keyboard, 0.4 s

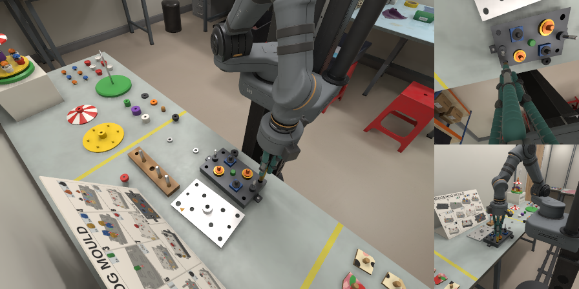R 164 556 357, 0 100 1, -98 0 22, 15. Base. Camera 657, 3 78 63, 100 -3 0

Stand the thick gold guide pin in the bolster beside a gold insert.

> f2 x14
